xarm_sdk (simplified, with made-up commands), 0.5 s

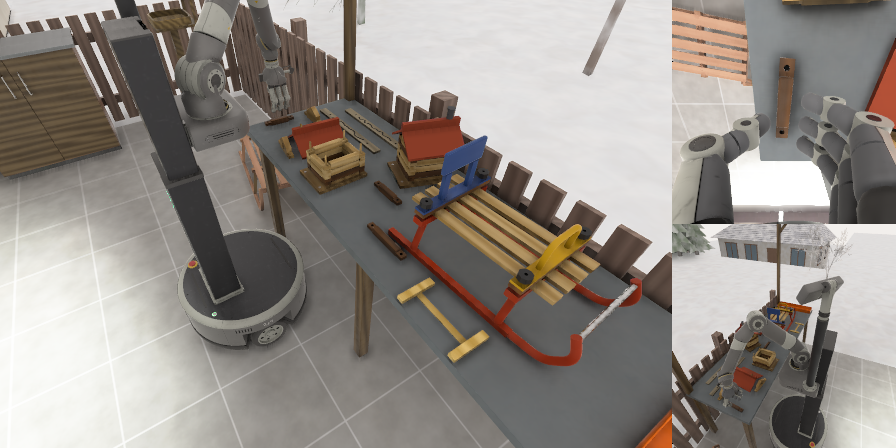R 433 334 97, 0 0 -100, -6 -100 0, 34, tips 0 -29 175, 30 28 177, 0 28 177, -30 28 177. Base. Camera -172 -1186 867, 37 62 -69, 85 -53 -2
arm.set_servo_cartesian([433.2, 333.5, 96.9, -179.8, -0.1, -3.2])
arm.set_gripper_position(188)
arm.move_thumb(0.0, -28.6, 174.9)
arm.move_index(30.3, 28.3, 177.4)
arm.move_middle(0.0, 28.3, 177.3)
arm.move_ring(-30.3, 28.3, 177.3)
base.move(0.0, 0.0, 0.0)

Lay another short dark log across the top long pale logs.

arm.set_servo_cartesian([433.2, 334.2, 30.1, -179.9, 0.0, -4.0])
arm.set_gripper_position(185)
arm.move_thumb(0.0, -29.6, 176.0)
arm.move_index(30.3, 27.7, 178.2)
arm.move_middle(0.0, 27.7, 178.2)
arm.move_ring(-30.3, 27.8, 178.2)
